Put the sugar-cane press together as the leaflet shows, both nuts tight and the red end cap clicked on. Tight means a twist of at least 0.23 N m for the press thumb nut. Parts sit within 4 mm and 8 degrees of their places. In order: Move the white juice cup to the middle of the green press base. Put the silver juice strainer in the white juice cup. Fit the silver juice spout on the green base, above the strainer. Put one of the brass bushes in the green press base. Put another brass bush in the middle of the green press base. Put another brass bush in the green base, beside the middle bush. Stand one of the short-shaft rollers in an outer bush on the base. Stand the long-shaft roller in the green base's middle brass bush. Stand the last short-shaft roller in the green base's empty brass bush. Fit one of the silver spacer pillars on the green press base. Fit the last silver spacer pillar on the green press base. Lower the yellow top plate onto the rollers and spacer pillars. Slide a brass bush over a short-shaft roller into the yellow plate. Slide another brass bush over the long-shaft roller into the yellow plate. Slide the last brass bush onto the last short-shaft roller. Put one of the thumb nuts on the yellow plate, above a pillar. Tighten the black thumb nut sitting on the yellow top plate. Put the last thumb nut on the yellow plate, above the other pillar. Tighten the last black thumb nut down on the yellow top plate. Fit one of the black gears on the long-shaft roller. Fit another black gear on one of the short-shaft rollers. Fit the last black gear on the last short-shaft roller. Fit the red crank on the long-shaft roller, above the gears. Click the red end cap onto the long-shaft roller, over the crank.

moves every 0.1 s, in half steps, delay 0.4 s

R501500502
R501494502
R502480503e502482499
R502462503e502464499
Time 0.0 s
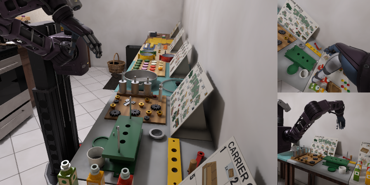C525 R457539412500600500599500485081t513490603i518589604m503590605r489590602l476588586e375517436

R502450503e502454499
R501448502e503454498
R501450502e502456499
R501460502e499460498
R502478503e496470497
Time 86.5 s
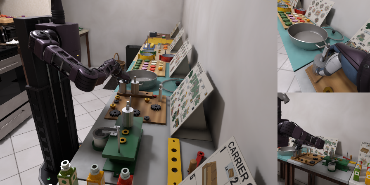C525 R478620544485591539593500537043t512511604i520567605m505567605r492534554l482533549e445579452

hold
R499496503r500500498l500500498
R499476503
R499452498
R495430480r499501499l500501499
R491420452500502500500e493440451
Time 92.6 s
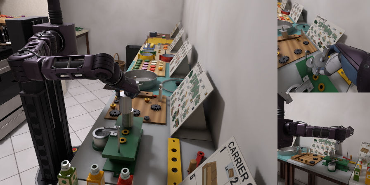C525 R490583418485591539593500537042t512512604i519567605m505566605r492536547l482535543e411549403

R499544503
R497520504
hold
R497494502
hold
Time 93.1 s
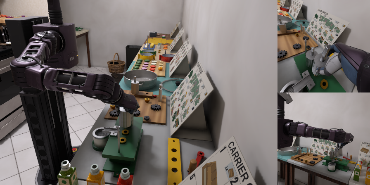C525 R489598417485591540593500537042t512512604i519567605m505567605r492536547l482535543e411553404

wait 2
R498498501
R500502500
R500504500497502499500
R500506500
R498506501
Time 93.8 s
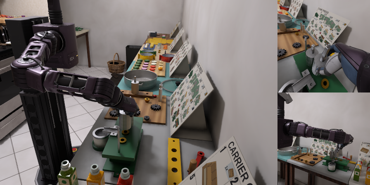C525 R489601417485591539593500537042t512512604i519567605m505567605r492536547l482535543e411554404

R499506503
R497506504
R497508502
R498506501
R499506503
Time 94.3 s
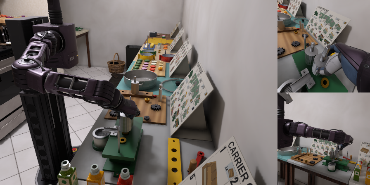C525 R490603417485591538593500536042t512512604i519567605m505567605r492536547l482535543e411554404

R499506503
R497504504
R497500502
hold
hold
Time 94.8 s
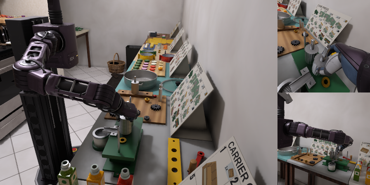C525 R490606417485591538593500536042t512512604i519567605m505567605r492536547l482535543e411556404

R499496503t502529492i499484497m500486496
R499498503t501512499i500494500m500494499
Rt500499500i500501500m500501500
Rt500497500i500503500m500503500
Rt500496500i500505500m500505500
Rt501490500i500510500m500510500r500500501l500500502
Rt501493500i500506500m500507500r500498505l500499503
Rt501497500i500501500m501502500r500499504
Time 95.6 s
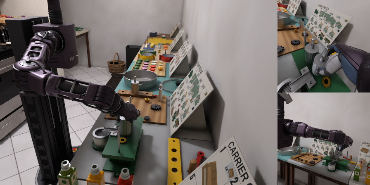C525 R490607417486591538593500536046t512510605i520569606m505568606r492536547l482535543e411556404

Rt500501500r500499506l501498504
Rt500502500
Rr500499504l500500502
Rr500500502l500500501
R499494503t500496500i500504500m500504500l500500501
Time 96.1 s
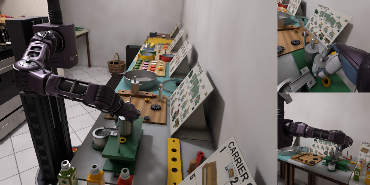C525 R489607417486591538593500536062t513502605i520576606m505576606r492534550l482534545e411556404

R499474503t500496500
R500448504l500500501
R500414512500502500500
R499388523e490464494
R501384547500504500500e493462495
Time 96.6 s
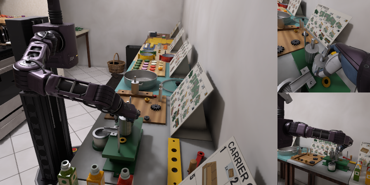C525 R489606417486591538593500536060t513503605i520575606m506575606r492534555l482533549e411556404

R505394573500504500500
R507418597501506502500
R509442617501506502500
R510468628502506499500
R510490632502506499500
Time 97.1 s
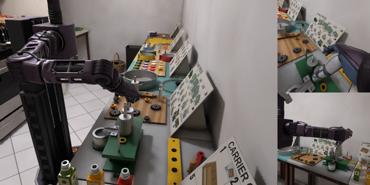C525 R490584422487591539594500534066t513500605i520578606m506579606r492534555l482533550e409549403

R510506632502508499500
R510516632501508502500e553496516
R510526632503508501500e564492524
R509534630502508499500e572500530
R508540629502508499500e579508538
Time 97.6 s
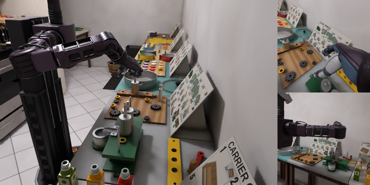C525 R492571451488591539596500529066t513500605i520578606m506579606r492534555l482533550e414546404

R507544627500508500500
R508548624500508500500
R508552624502508499500
R509556621502508499500
R508560620502508499500
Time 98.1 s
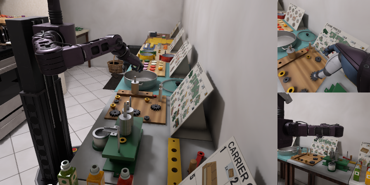C525 R494579485491591540598500522066t513500605i520579606m506579606r492534555l482533550e431545411

R509566617500508500500
R507568611500506500500e556550595
R508566599500504500500
R506560579500504500500
R503550554
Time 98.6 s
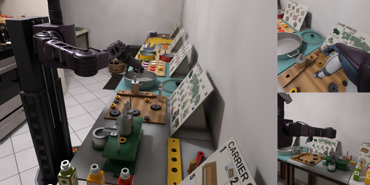C525 R497594520494591542599500515066t513500605i520579606m506579606r492534555l482533550e457557436

R501536530
R500518512
hold
hold
hold
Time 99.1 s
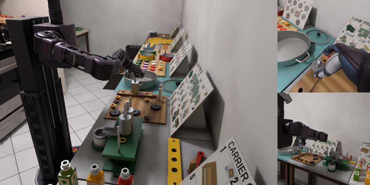C525 R498608540494591542599501513066t513500605i520579606m506579606r492534555l482533550e464567452

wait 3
R500502500
hold
R500500500
hold
hold
R499510503
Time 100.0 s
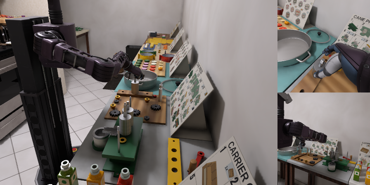C525 R498611541494591542599500512066t513500605i520579606m506579606r492534555l482533550e464569453

R497522504501502497500
R497528504
R497528502
R498526501e497510504
R499522503
R499516503
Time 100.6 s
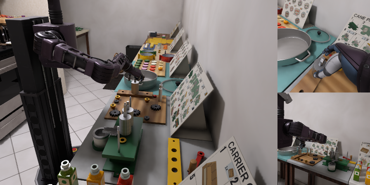C525 R498615541496591542599499511066t513500605i520579606m506579606r492534555l482533550e463571453

R498510501t500505500i500496500m500495500
R498506501t500511500i500490500m500488500
Rt500511500i500490500
R499502503t500511500i500490500m500488500
Rt500510500i500489500m500489500
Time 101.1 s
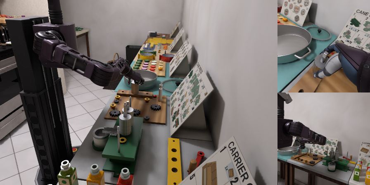C525 R498620541496591542599499511066t513500605i520578606m506579606r492534555l482533550e462574454

Rt500500499i500498500m500499500
Rt501514498i499496499m499493497r500500499l501500499
Rt502528494i499490497m499487495r500500497l500500498
Rt503537490i498484496m499482494l501500498
Rt503535490l500500498
Rt503537489i498482497m500480494r500500498l501500498
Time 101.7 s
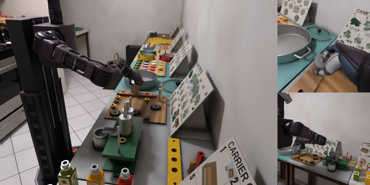C525 R499621541496591542599499511045t513509604i520566606m505567606r492534555l482533549e462574454

Ri499482496r500500498
Rr500500498l500500498
R498496501
R498476501t502537488r500500498l500500498
R496452500
R483426494
